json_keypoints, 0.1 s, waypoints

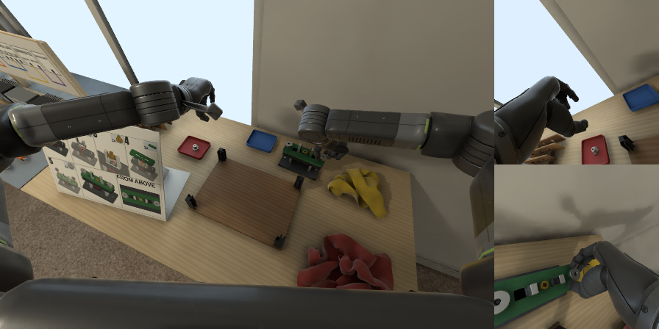R 473 -240 99, 0 0 -100, 35 -94 0, 22, tips 14 28 124, 25 64 126, 6 66 126, -9 42 56, -22 42 51. L 516 131 251, 35 -7 -93, -91 21 -36, 26, tips 15 -18 125, 15 -75 126, 6 -43 74, -10 -40 66, -21 -39 60. Base. Head 2 55. Camera 71 4 625, 56 2 -83, 4 -100 0
{"right": {"points": [472.9, -240.0, 218.5, 465.9, -220.4, 98.5, 480.5, -259.4, 98.5], "thumb": [13.8, 28.5, 124.1], "index": [24.7, 64.2, 125.6], "middle": [5.7, 66.2, 126.1], "ring": [-9.3, 42.3, 56.0], "little": [-21.9, 41.8, 51.1]}, "left": {"points": [473.1, 138.5, 363.2, 494.6, 135.4, 243.0, 536.4, 125.8, 259.5], "thumb": [14.9, -18.2, 124.7], "index": [15.4, -75.2, 125.7], "middle": [6.1, -43.2, 74.0], "ring": [-9.9, -40.3, 66.0], "little": [-21.4, -38.9, 59.9]}, "base": [0.0, 0.0, 0.000], "head": [0.036, 0.961]}

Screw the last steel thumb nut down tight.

{"right": {"points": [471.6, -240.8, 219.7, 449.6, -233.3, 99.7, 493.5, -248.6, 99.7], "thumb": [13.8, 25.9, 124.1], "index": [23.8, 67.7, 125.7], "middle": [5.6, 67.9, 125.1], "ring": [-9.8, 40.4, 60.5], "little": [-21.8, 41.3, 53.6]}, "left": {"points": [472.3, 137.0, 364.3, 494.2, 134.1, 244.1, 536.1, 124.5, 260.8], "thumb": [15.0, -18.0, 124.7], "middle": [5.7, -43.2, 73.4], "ring": [-9.9, -40.3, 65.3], "little": [-21.2, -38.9, 60.0]}, "base": [0.0, -0.1, 0.000], "head": [0.033, 0.955]}
